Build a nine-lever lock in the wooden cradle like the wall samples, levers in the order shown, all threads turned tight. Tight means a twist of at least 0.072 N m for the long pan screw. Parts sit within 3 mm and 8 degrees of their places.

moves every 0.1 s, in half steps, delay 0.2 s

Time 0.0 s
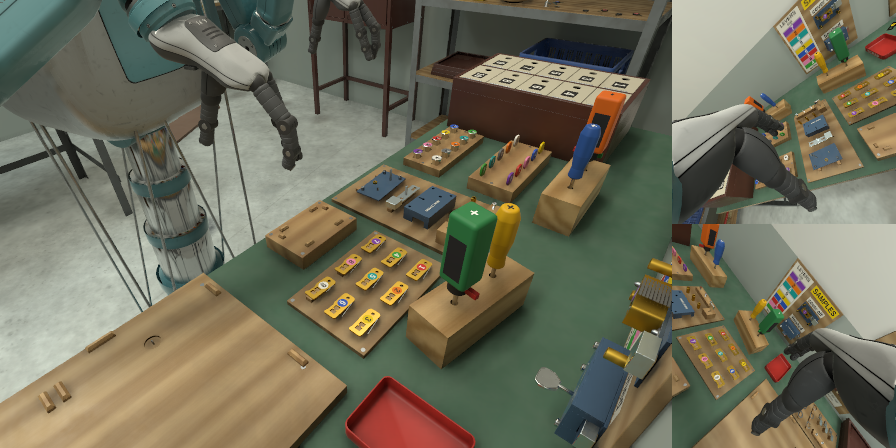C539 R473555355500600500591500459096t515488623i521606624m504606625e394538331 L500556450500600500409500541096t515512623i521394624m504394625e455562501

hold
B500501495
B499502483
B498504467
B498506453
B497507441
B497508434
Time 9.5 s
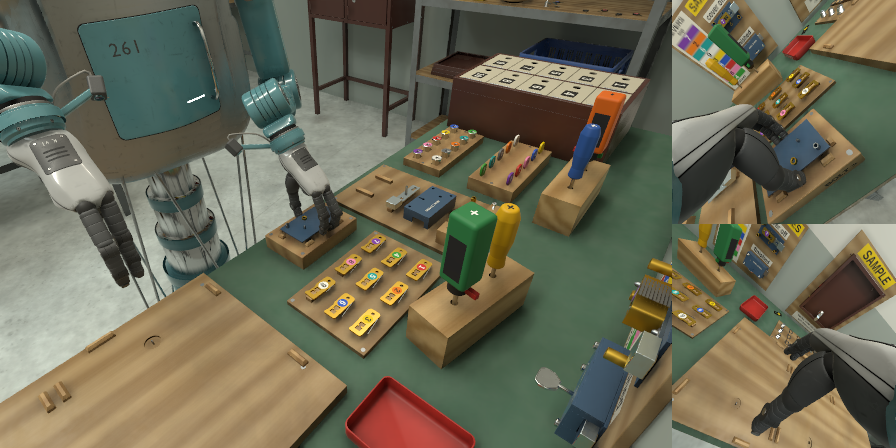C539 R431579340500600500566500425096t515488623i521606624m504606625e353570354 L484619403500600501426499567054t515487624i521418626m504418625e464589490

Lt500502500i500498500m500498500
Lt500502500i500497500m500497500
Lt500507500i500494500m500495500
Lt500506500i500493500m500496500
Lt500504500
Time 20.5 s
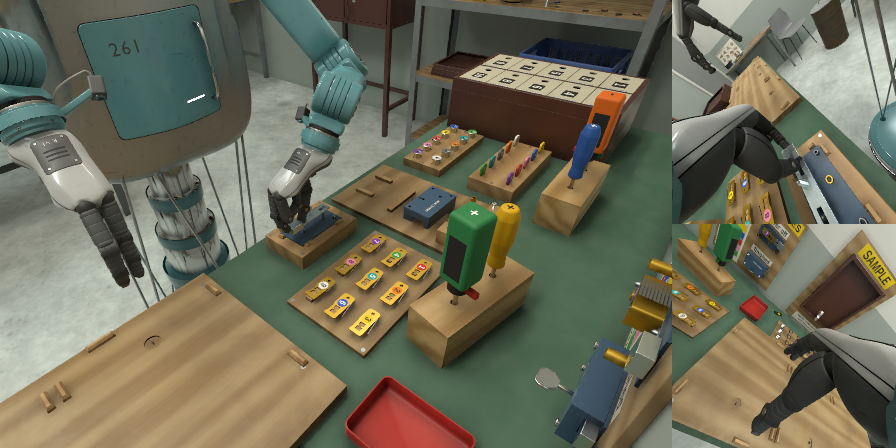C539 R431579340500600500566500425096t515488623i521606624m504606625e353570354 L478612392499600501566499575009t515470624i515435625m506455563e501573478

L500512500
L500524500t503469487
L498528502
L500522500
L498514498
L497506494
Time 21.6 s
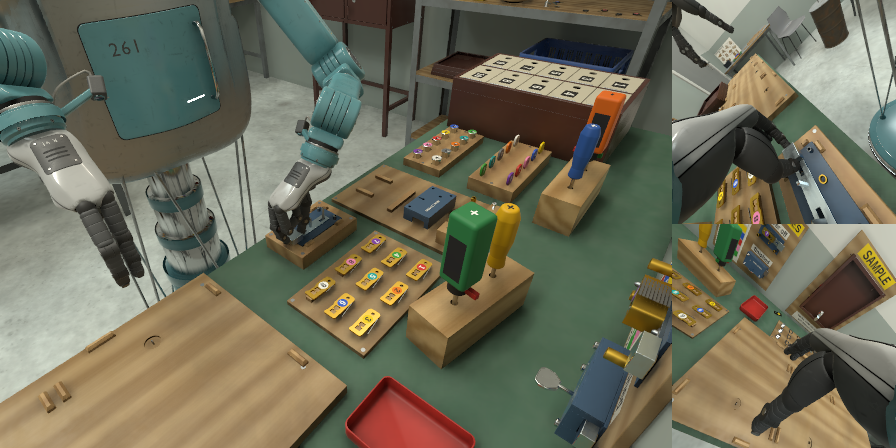C539 R431579340500600500566500425096t515488623i521606624m504606625e353570354 L477618392499600501566499575009t516470624i519435625m506455563e499574478

Lt499501500i498498500
Lt499501500i499498500
Lt500503499i500496499
Lt500504499
Lt500504500i500498500m500501502
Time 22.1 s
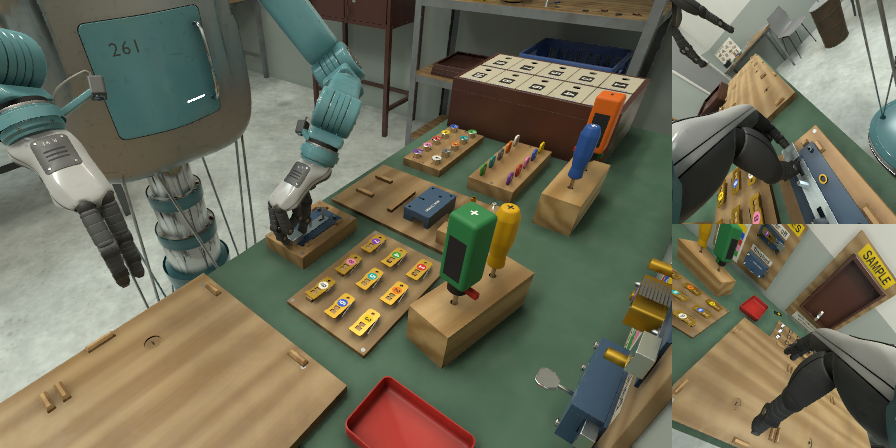C539 R431579340500600500566500425096t515488623i521606624m504606625e353570354 L477618392499600501566499575014t515473624i515432625m506455563e499574478

Li500501500m500501504
Lt500503501
Li500501500
hold
Lt500503500
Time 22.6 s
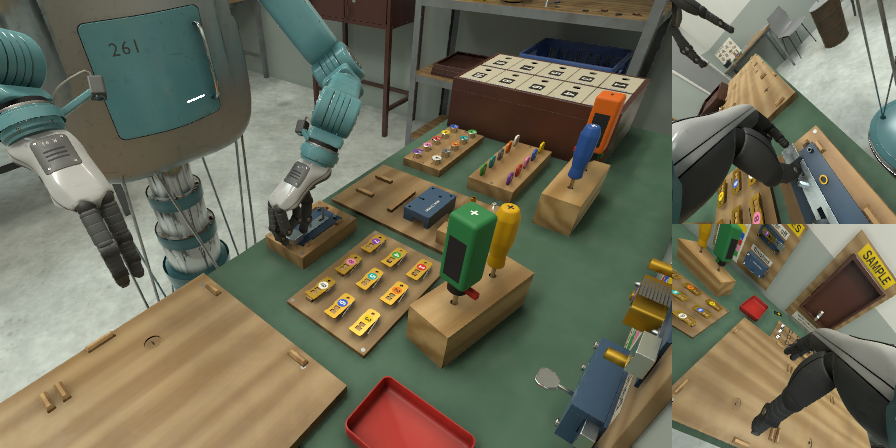C539 R431579340500600500566500425096t515488623i521606624m504606625e353570354 L477617392499600501566499575017t515475624i515431625m506456566e499574478

Lt500504500
hold
L500492500t500504501
L500474500t500504501
L504458501t500498501i500503501m500500508
L510454503500496498500t500495500
L528460510500490498500t500494500i500504500
L555474519499480496500t500495500i500504500
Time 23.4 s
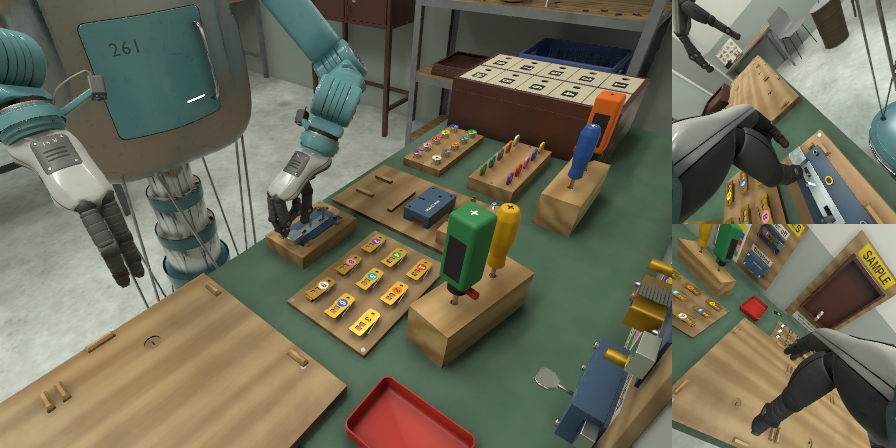C539 R431579340500600500566500425096t515488623i521606624m504606625e353570354 L478611392500600501566499575018t515478624i515432626m506457570e500573478

L576484526501472494500t500498500i500502500
L581492527501466492500t500494498i501508498m500500499
L576496526501464490500t500498500i500501500m499500500
L570496525501464490500t500496499i500505499
L568498523501464490500t501491498i501509497m500500497
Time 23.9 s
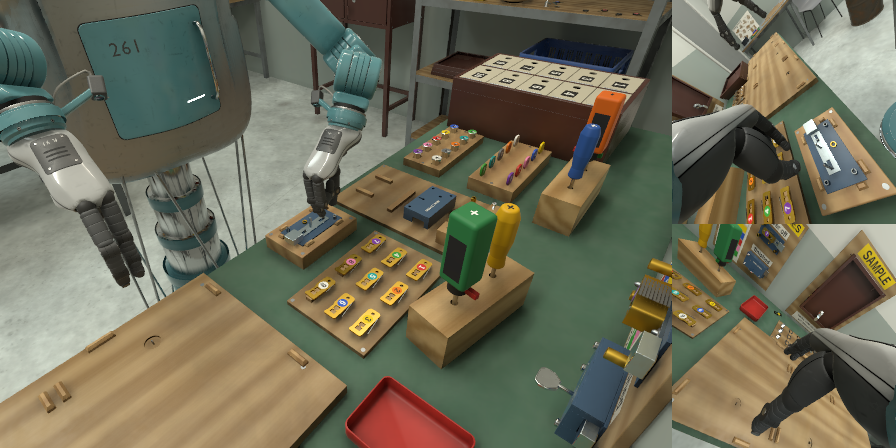C539 R431579340500600500566500425096t515488623i521606624m504606625e353570354 L494606397505600502547496588007t515470624i516439625m506457574e505569485

L566500521501464490500t500501500i500498500m500500501
L561500520501464490500i499495501m500500501
L559498520501464490500t499505502m500500502
L559500520501464490500
L559500520501464492500
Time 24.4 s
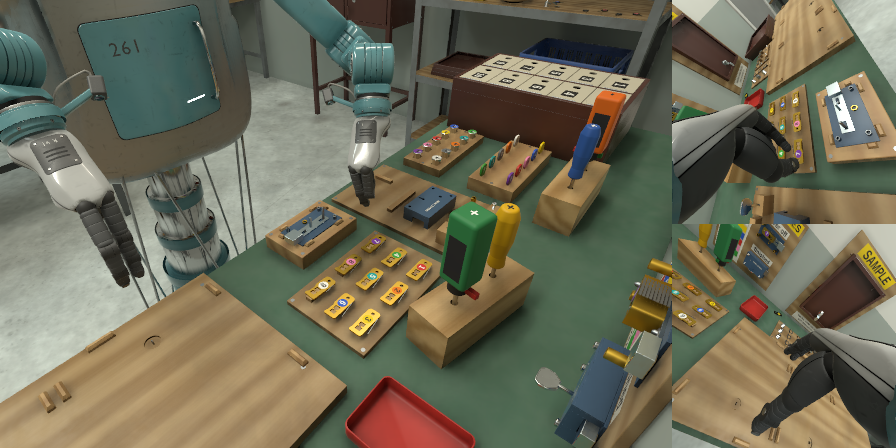C539 R431579340500600500566500425096t515488623i521606624m504606625e353570354 L512606403513599505515493599006t515469624i516438625m506457574e506567494

L557500518501464492500
L557500518501464490500
L557502518503464490500
L559502520503464490500
L561502518501464490500
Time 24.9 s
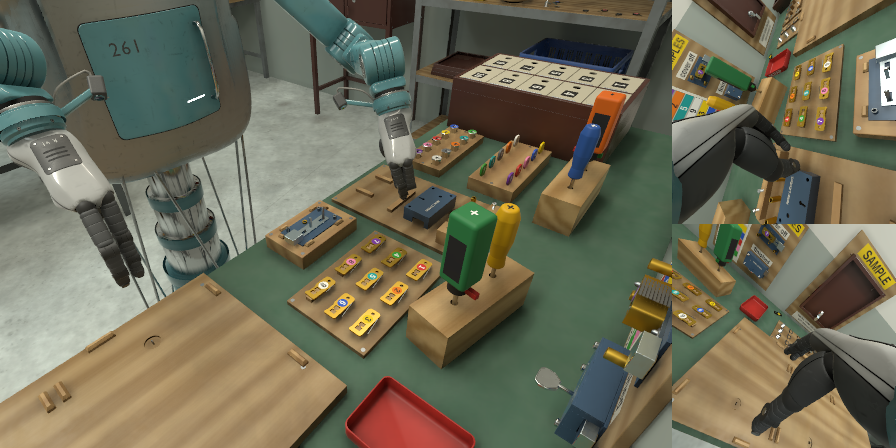C539 R431579340500600500566500425096t515488623i521606624m504606625e353570354 L528606408518598511482492598008t515470625i515437625m506456574e506567497

L561504520501464490500
L563504519501464490500
L568506521501464490500
L574508524501464490500
L578512525501464490500
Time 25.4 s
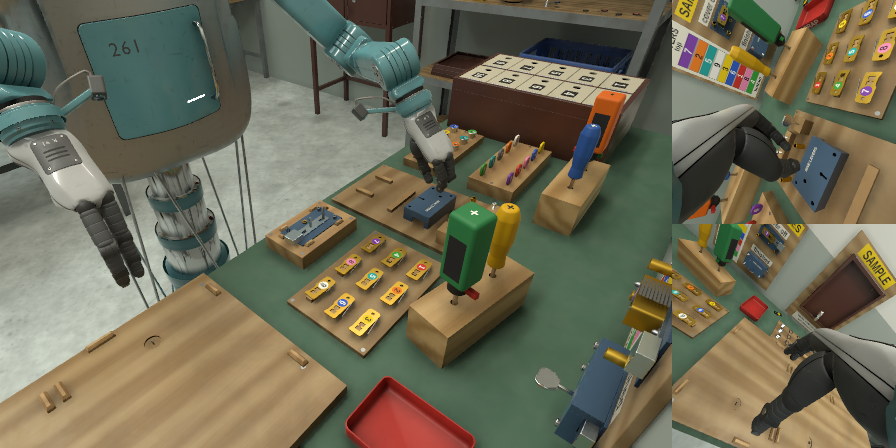C539 R431579340500600500566500425096t515488623i521606624m504606625e353570354 L544606413521596518450495587008t515470625i515437625m506456574e506568496

L576518524501468490500
L570526523501472492500
L551530517501480494500
L525530509499490496500
L506522501
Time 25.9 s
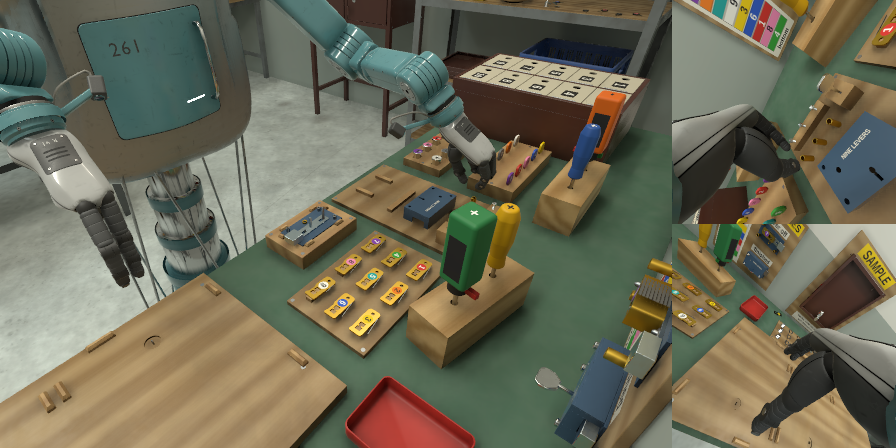C539 R431579340500600500566500425096t515488623i521606624m504606625e353570354 L563611420522594525427498568008t515470625i515437625m506456574e506568491

L500512500
hold
hold
hold
L498512500
L498526500
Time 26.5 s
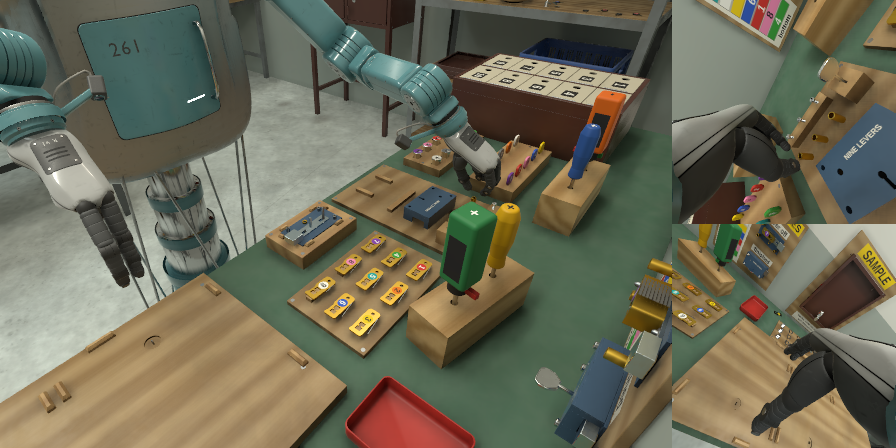C539 R431579340500600500566500425096t515488623i521606624m504606625e353570354 L565615420522594526425500567008t515470625i515437625m506456574e505569490

L498530500
L498524500
L498514500
hold
hold
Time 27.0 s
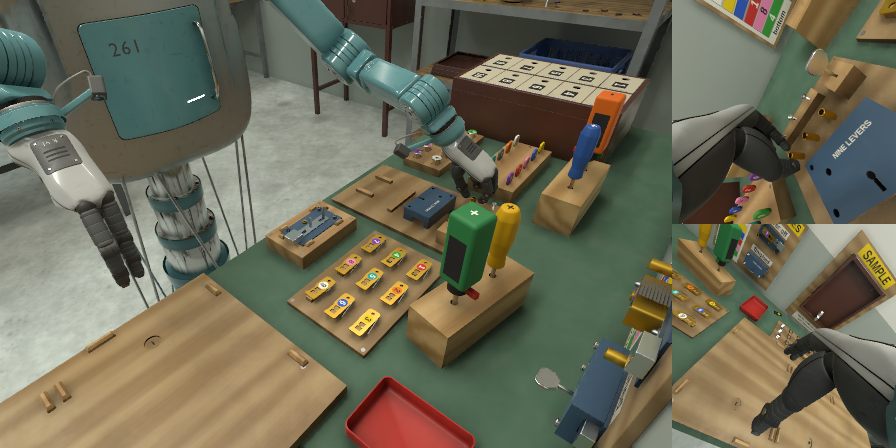C539 R431579340500600500566500425096t515488623i521606624m504606625e353570354 L565620420523594525425500567008t515470625i515437625m506456574e504571489

Lt500496500i500502500
Lt500493500i500504501
Li501504500
Lt500494500i501506500
Lt500494500i501507500
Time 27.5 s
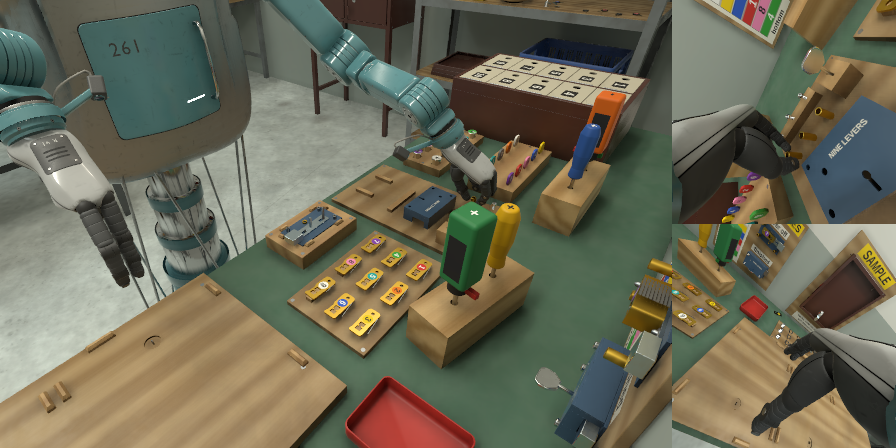C539 R431579340500600500566500425096t515488623i521606624m504606625e353570354 L565621420523594525425500567003t515466625i515439626m506457574e503571489

Lt500497499i500504499
Lt501493497i501507497m500500497
hold
Lt501490497i502509497m500500497
Li501509498m500500497
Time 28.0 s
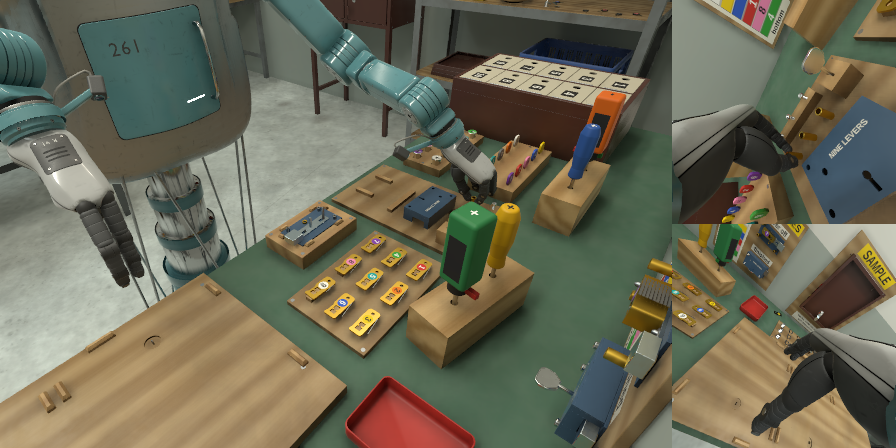C539 R431579340500600500566500425096t515488623i521606624m504606625e353570354 L565621420523594525425500567000t515463625i516442626m506456573e503571489

hold
Lm500500497
hold
Lm500500497
L500490500
L498474500m500500497
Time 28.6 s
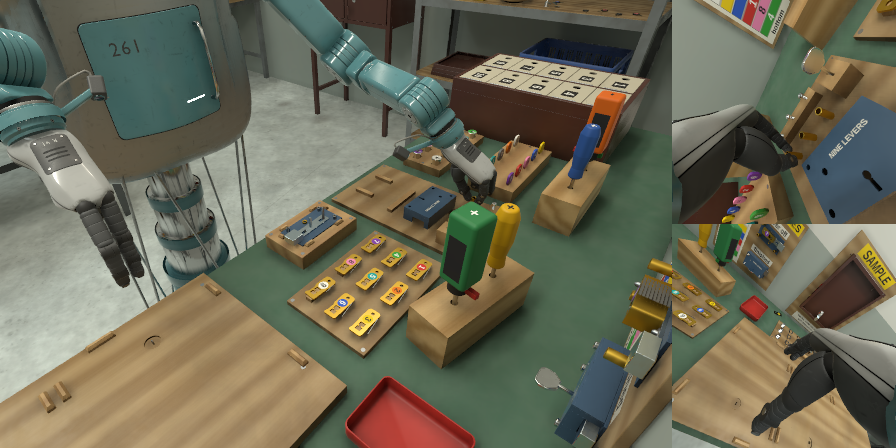C539 R431579340500600500566500425096t515488623i521606624m504606625e353570354 L565621420523594525425500567000t515463625i516442626m506456568e503571489

L483458496500498498500
L456450490
L427454484
L408466480
L398480480500502498500
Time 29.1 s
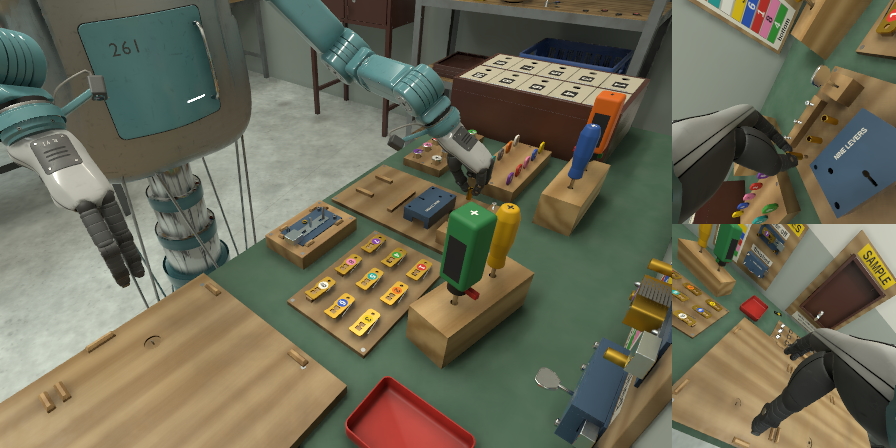C539 R431579340500600500566500425096t515488623i521606624m504606625e353570354 L561613420523594525425501566000t515463625i516442626m506456565e503571491

L396488478
L396494478498500498500
L394498478
L394500478
L394502478500500500500
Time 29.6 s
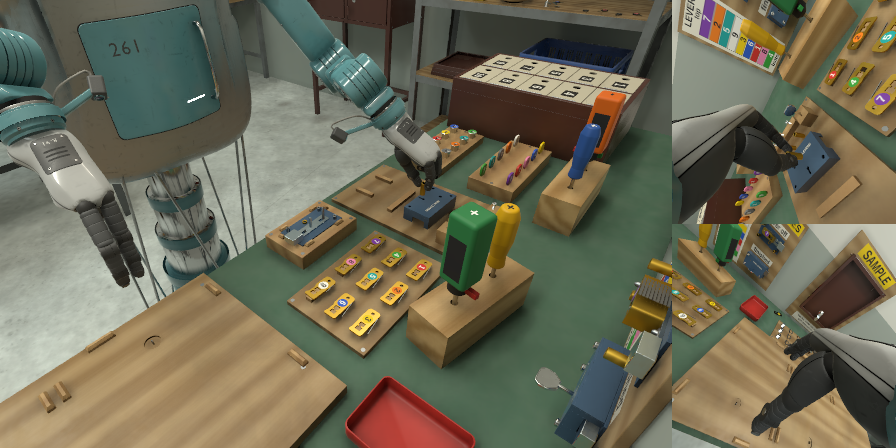C539 R431579340500600500566500425096t515488623i521606624m504606625e353570354 L535608414525594524426503567000t515463625i516442626m506456565e496577490

L398502478500500498500
L398502478
L408504480e462518473
L423506484500500500500
L446510489
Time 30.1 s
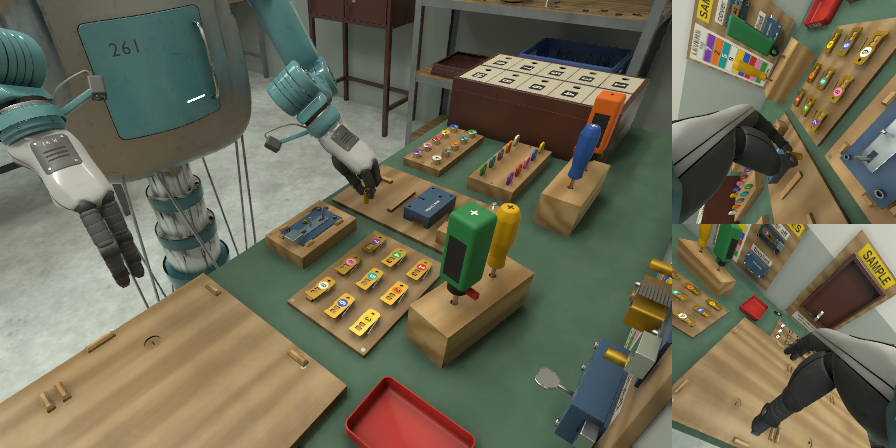C539 R431579340500600500566500425096t515488623i521606624m504606625e353570354 L507608409526594523425504567000t515463625i516442626m506456565e484584484

L471516494
L490516497
L498510500
hold
hold
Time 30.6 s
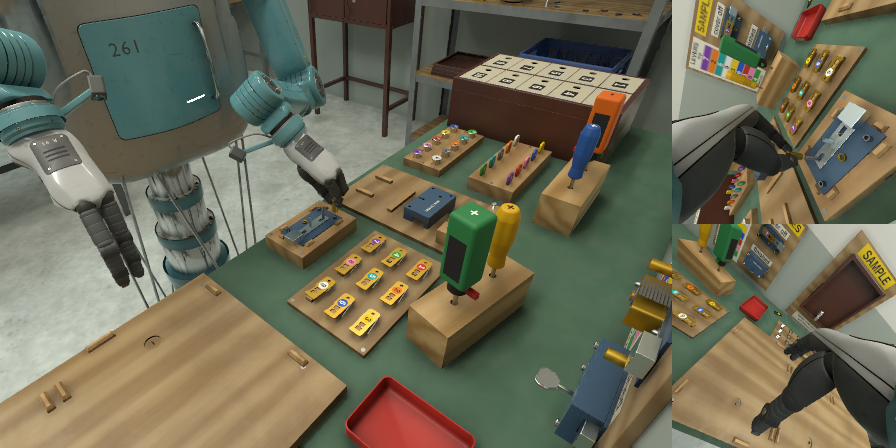C539 R431579340500600500566500425096t515488623i521606624m504606625e353570354 L495611407526594523425504566000t515463625i516442626m506456565e478586481

hold
L502506500
L500512500500502498500
L500514500
L500510500
L500506500
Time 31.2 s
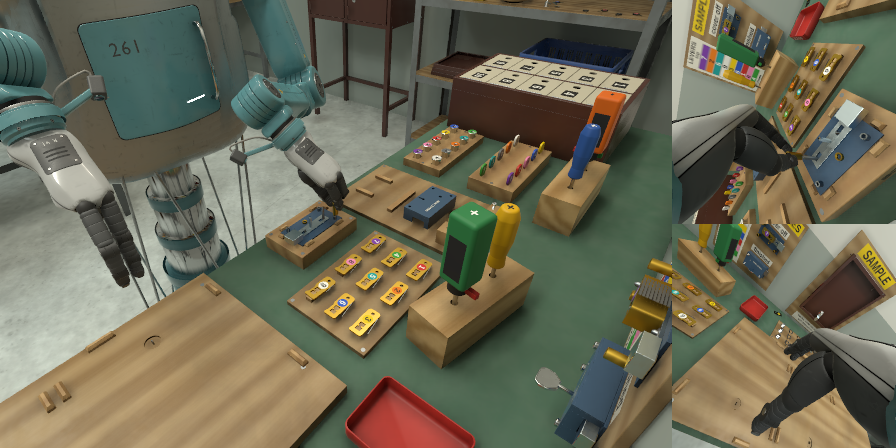C539 R431579340500600500566500425096t515488623i521606624m504606625e353570354 L495612407527594523426505567000t515463625i516442626m506456565e477586482

hold
hold
L500496502
L500488502
L500488500
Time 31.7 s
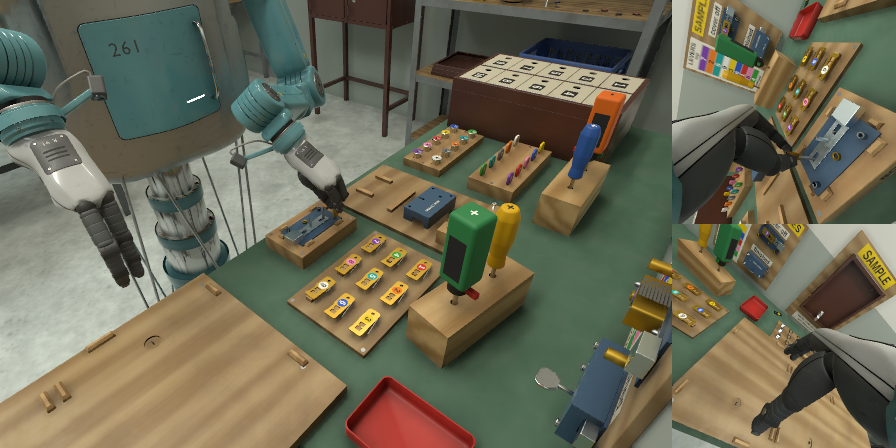C539 R431579340500600500566500425096t515488623i521606624m504606625e353570354 L495613407527593523426505567000t514462624i516442626m506456565e477586482

hold
hold
hold
L500506500498500498500
L498510500
L498510500498500498500t502492498i502510497m500499499
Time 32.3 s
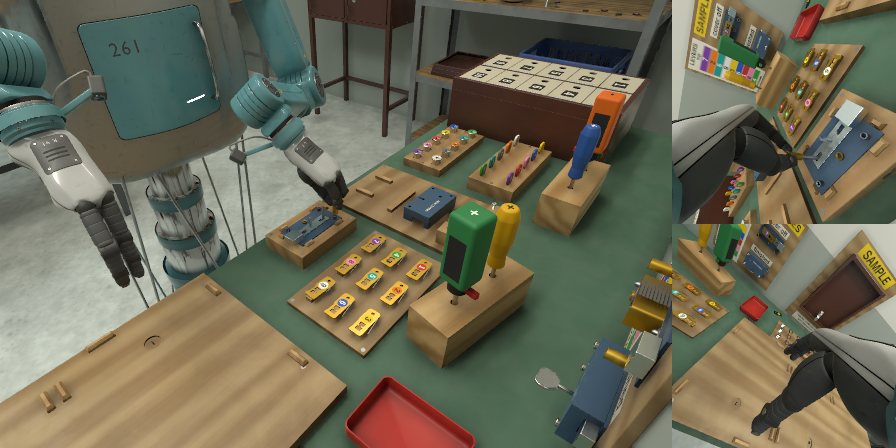C539 R431579340500600500566500425096t515488623i521606624m504606625e353570354 L495612407527594523426505567000t515463625i516442626m506456565e478586482

L500508500
L500506500
hold
hold
hold
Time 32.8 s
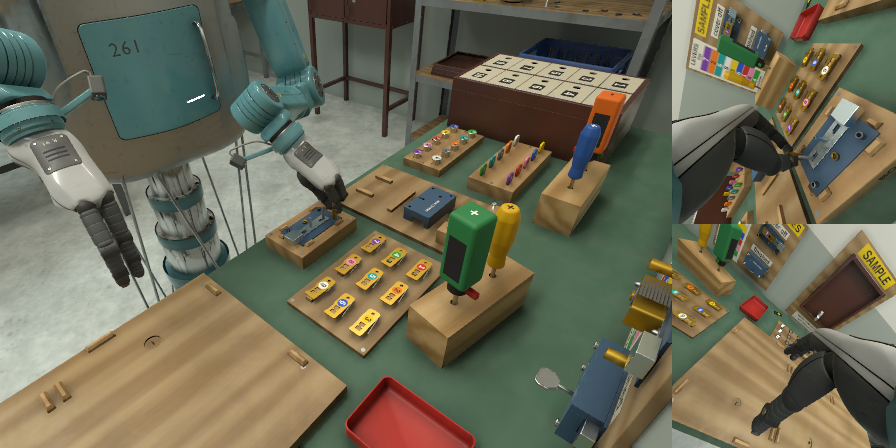C539 R431579340500600500566500425096t515488623i521606624m504606625e353570354 L495614407528594521426507567000t515463625i516443626m506455564e477586483

L500504500
L500508500t501493498i500507498
Lt500498499i500502499
Lt500501500i500499500
Lt500501500
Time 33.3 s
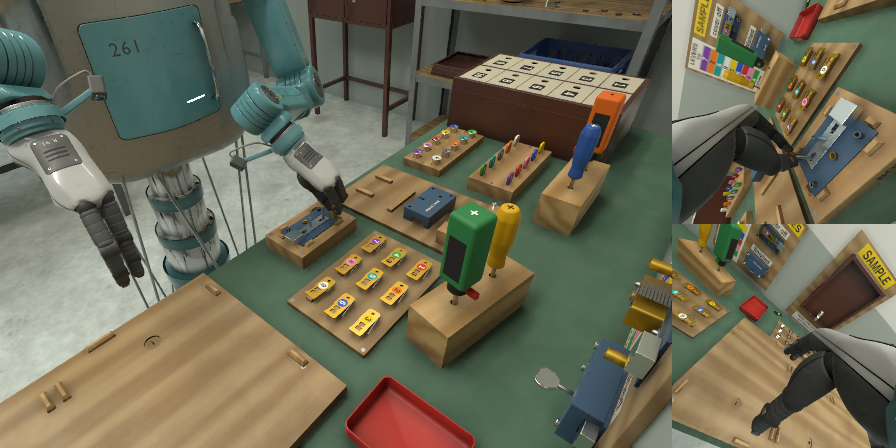C539 R431579340500600500566500425096t515488623i521606624m504606625e353570354 L495615407528594521426507567000t515463625i516443626m506455564e477586483

Lt500502500i500498500
Lt500502500i500498500
Lt500505500i499494500m500500502
Li499495499m500501505
Lt500503499i499497499m500500504
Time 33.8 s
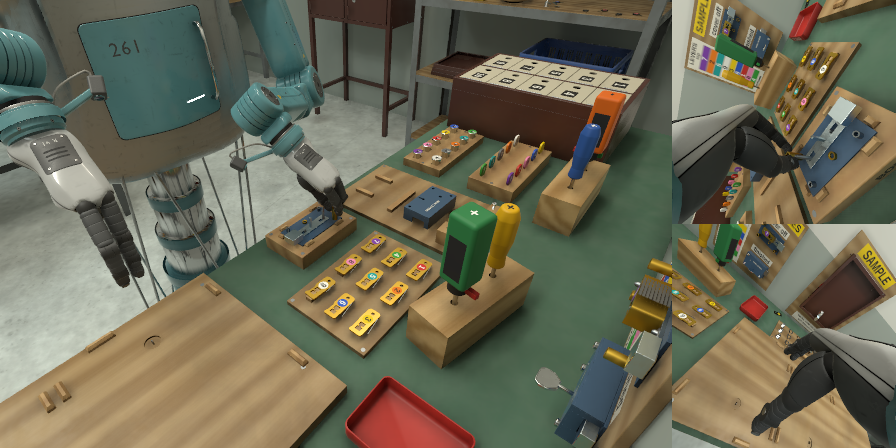C539 R431579340500600500566500425096t515488623i521606624m504606625e353570354 L495615407528594521426507567003t515466625i516441626m506455564e477586483

Lt500500499m500501506
Lm500501505
Li500501500
Lm500500502
Lm500500502
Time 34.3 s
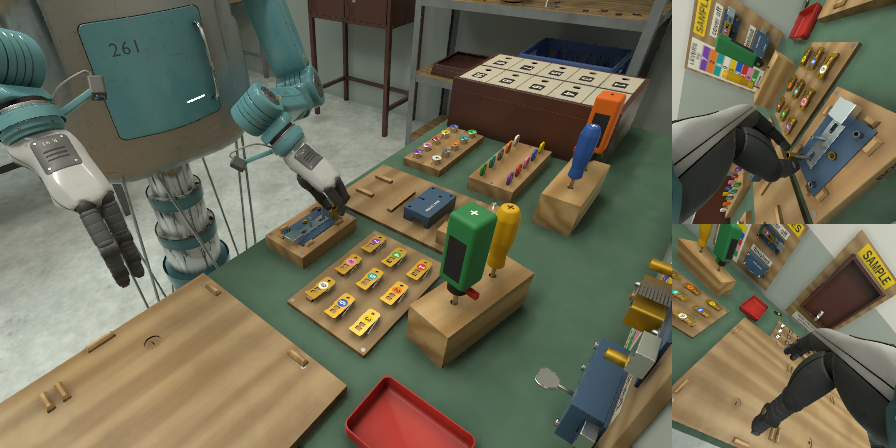C539 R431579340500600500566500425096t515488623i521606624m504606625e353570354 L495615407528594521426507567008t515469624i515436625m506457571e477586483

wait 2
L502484502500498500500t500501500i500499500
L510468503
L537468503500494502500
L567478505500490502500e534486495
L592488509502484502500e542482494
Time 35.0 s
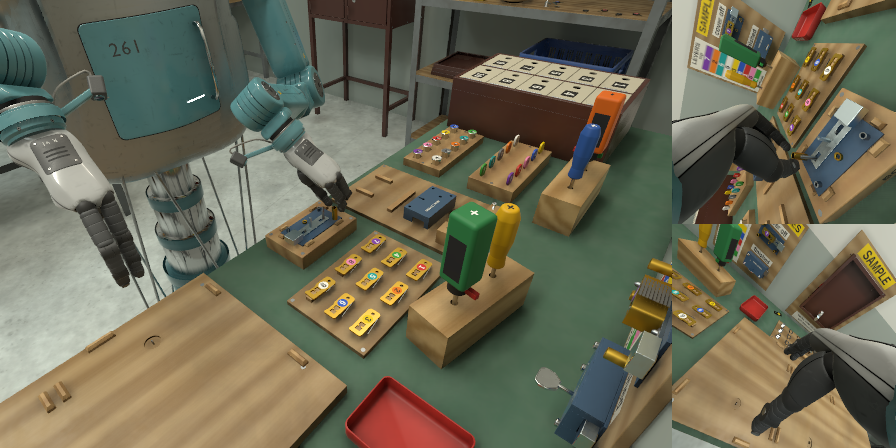C539 R431579340500600500566500425096t515488623i521606624m504606625e353570354 L496612407528594521426507566008t515470624i515437625m506457575e477586483

L607492511502478502500e541482492
L613496511503476504500
L614498508501474504500
L615500510501472504500
L615502510501472504500
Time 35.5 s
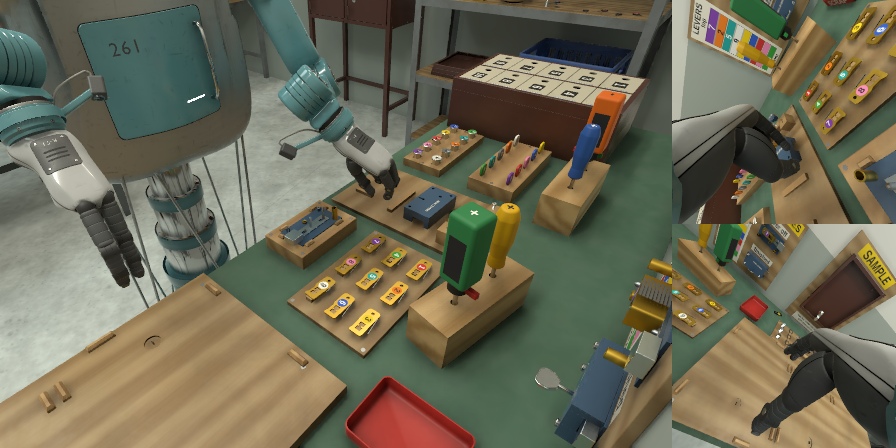C539 R431579340500600500566500425096t515488623i521606624m504606625e353570354 L519608409522594527416504554008t515470624i515437625m506457575e487582480

L613504511502476502500
L609508511502478502500
L594516509500484500500
L574522508500488500500
L543526506
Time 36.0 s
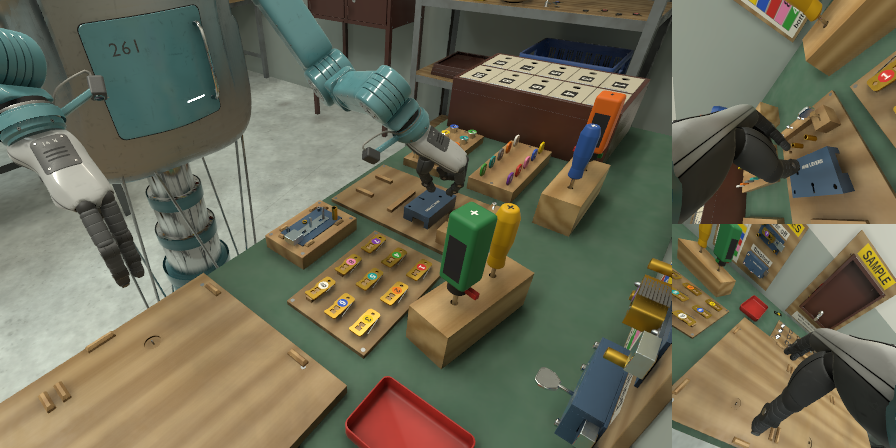C539 R431579340500600500566500425096t515488623i521606624m504606625e353570354 L548609412511594533406500533008t515470624i515437625m506457575e496576472

L516524502500498500500
L502516500
hold
hold
hold
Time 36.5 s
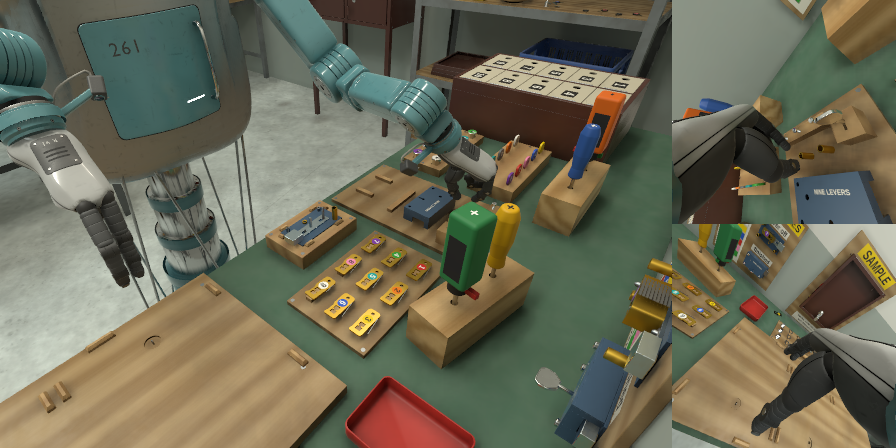C539 R431579340500600500566500425096t515488623i521606624m504606625e353570354 L559615413508594533404499527008t515470624i515437625m506457575e498573469

L498514500500500498500
L498526500
L498530500
L500526500
L500516500
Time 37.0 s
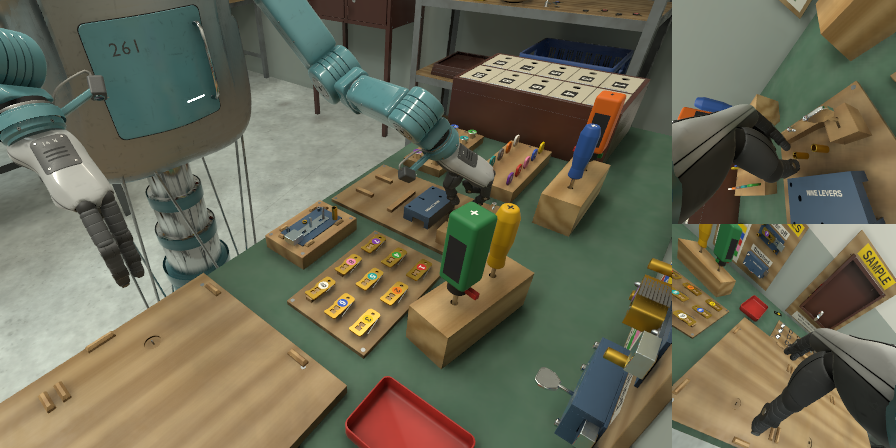C539 R431579340500600500566500425096t515488623i521606624m504606625e353570354 L559618413509594533404500527008t515470624i515437625m506457575e498574469

hold
hold
Lt500498500i500503500
Lt500496500i500505500
Lt500496500
Lt500496500i500505500
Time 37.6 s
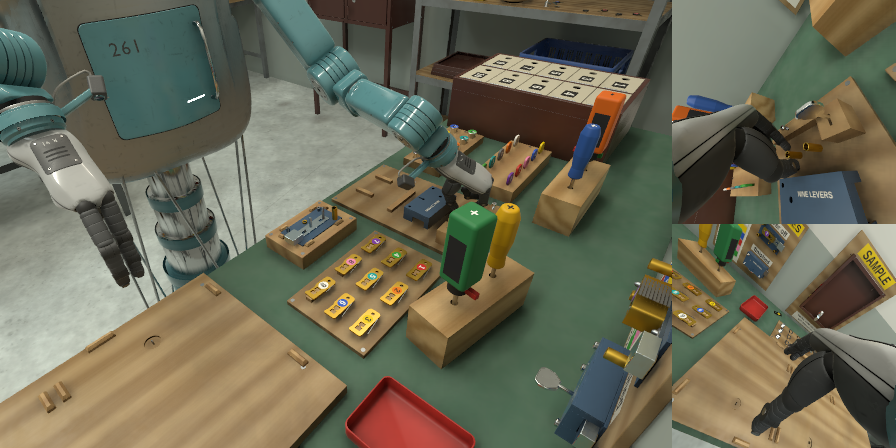C539 R431579340500600500566500425096t515488623i521606624m504606625e353570354 L558621413509594533404500527007t515469624i515438625m506457575e497574469

Lt500496500i501505500
Lt500496500i501505500
Lt500499500i500503499
Lt501495498i501506497m500500498
Lt501494498i501507497m500500497
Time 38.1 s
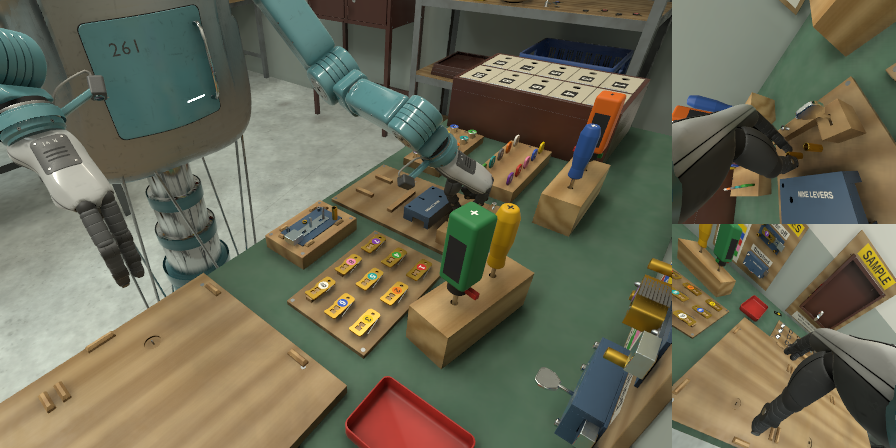C539 R431579340500600500566500425096t515488623i521606624m504606625e353570354 L559621413509594533404500527000t515465625i516443626m506457575e497574469

Lt501492498i501507498m500500497
Lm500500497
Lm500500497
Lm500500497
hold
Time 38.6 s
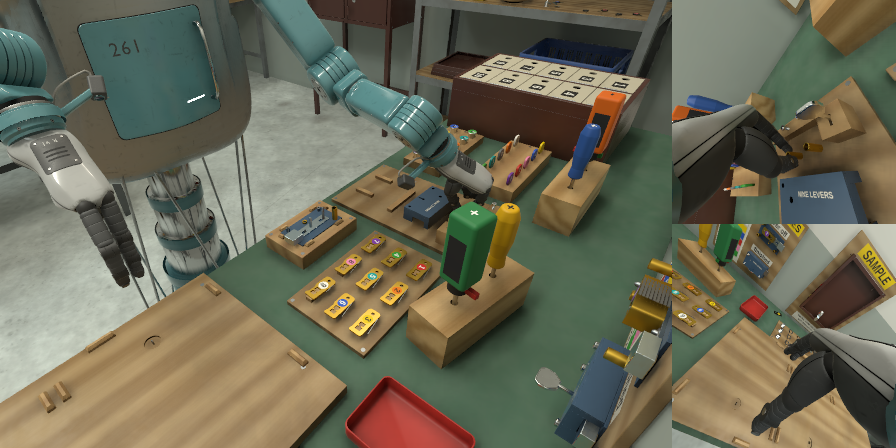C539 R431579340500600500566500425096t515488623i521606624m504606625e353570354 L559621413509594533404500527000t515464624i516444626m507457571e497574469

L500490500m500500497
L498474498
L482458499500504498500e506500517
L454450500500508498500m500499498
L426456502500514500500
L405468501500516500500
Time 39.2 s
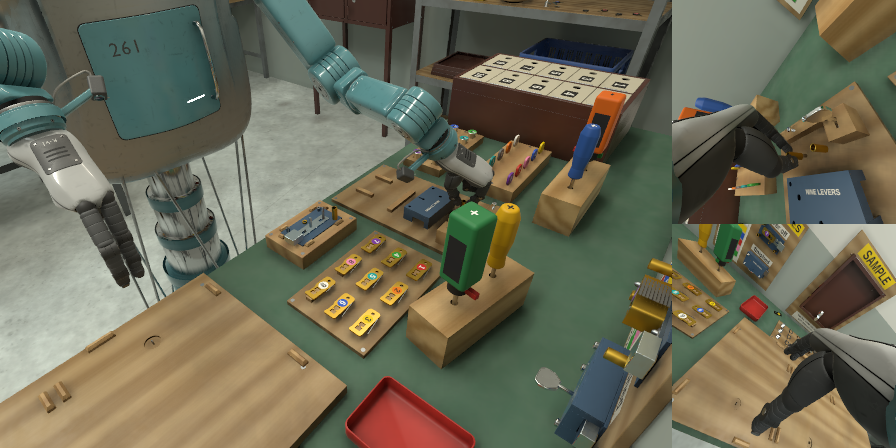C539 R431579340500600500566500425096t515488623i521606624m504606625e353570354 L557616413510594533404501528000t515464624i516444626m507456567e498574470

L395480500500518500500
L391488501500520498500
L391494501500522498500
L389498501500524500500
L391500501500522500500e469516525
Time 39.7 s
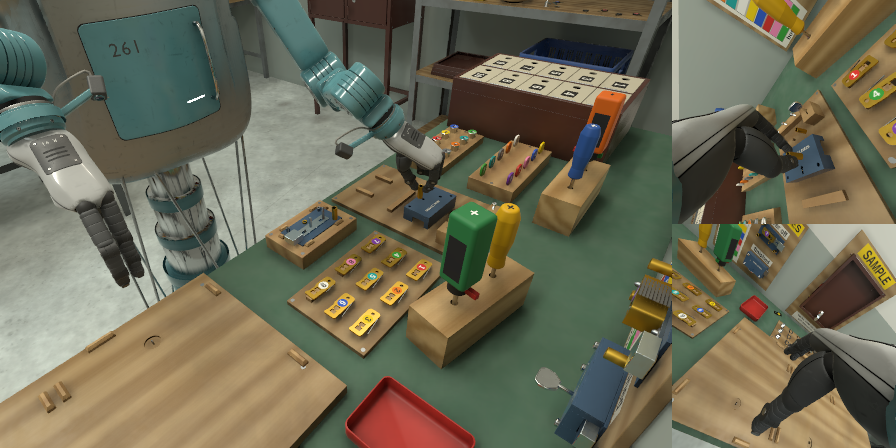C539 R431579340500600500566500425096t515488623i521606624m504606625e353570354 L534608413517594530410503543000t515464624i516444626m507455565e491580480

L391500501500522498500
L393502501500520500500
L395504500500518500500
L405504499500514500500
L421504499500510500500
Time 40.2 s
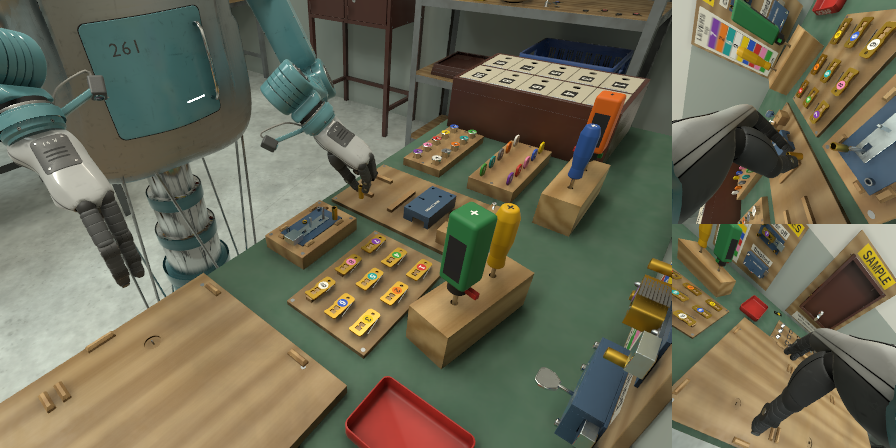C539 R431579340500600500566500425096t515488623i521606624m504606625e353570354 L505608414524594525420504560000t515464624i516444626m507455565e482584486

L446510502500506500500
L472518502500504500500
L490518501
hold
hold
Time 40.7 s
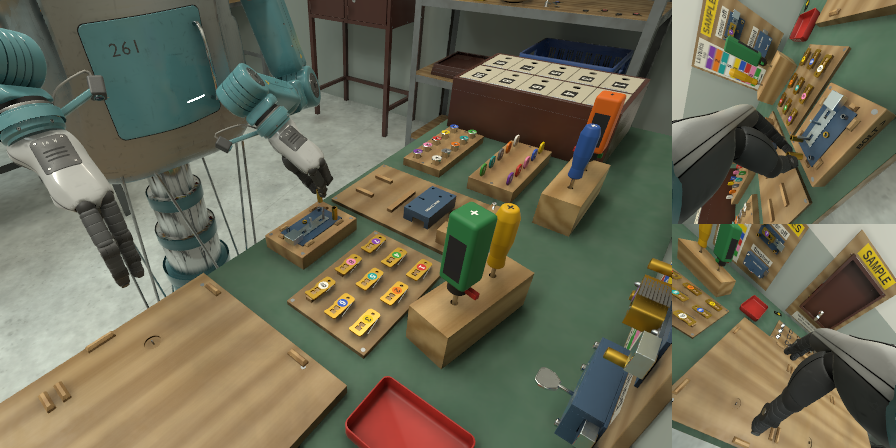C539 R431579340500600500566500425096t515488623i521606624m504606625e353570354 L487610414527594522426505567000t515464624i516444626m507455565e474587487

hold
L500506500
L500512498
L500514500498500502500
L500512500
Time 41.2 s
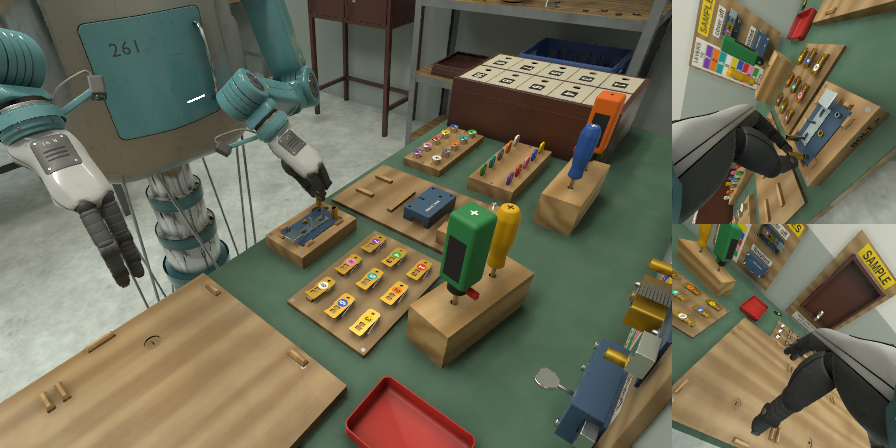C539 R431579340500600500566500425096t515488623i521606624m504606625e353570354 L487612414526594523426505567000t515464624i516444626m507455565e474587488

L500508500500500500500
hold
hold
hold
L500504500
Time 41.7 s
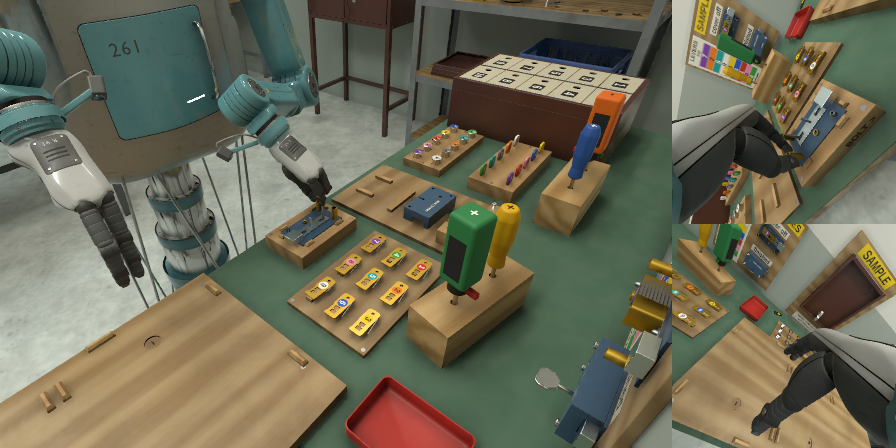C539 R431579340500600500566500425096t515488623i521606624m504606625e353570354 L487614414526594522426505567000t515464624i516444626m507455565e473587489

L500508500t501495498i501505498m500500499
Lt500498500i500502500e506498501
Lt500501500i500499500m500500501
Lt500501500i500499500m500500501
Lt500502500i500498500
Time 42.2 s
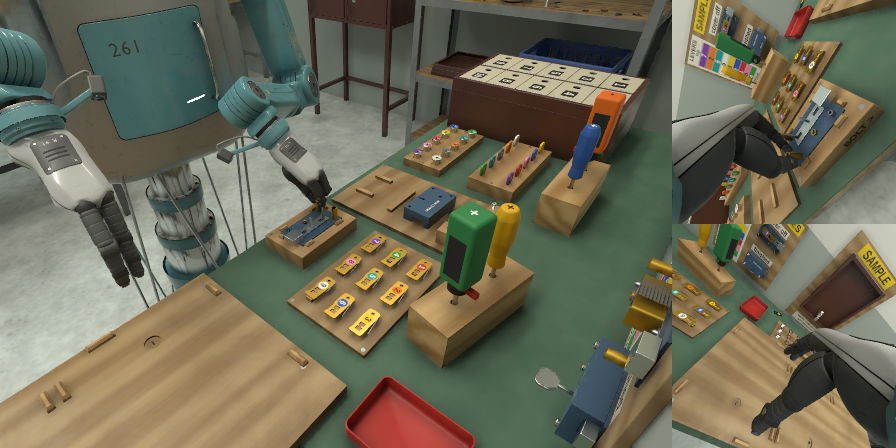C539 R431579340500600500566500425096t515488623i521606624m504606625e353570354 L487615414526594522426505567001t515465625i516443626m507455565e474587489

Lt500503500i499497500
Lt500504500i499496500
Lt500502500i499496500m500500502
Lm500499503
Lm500501506
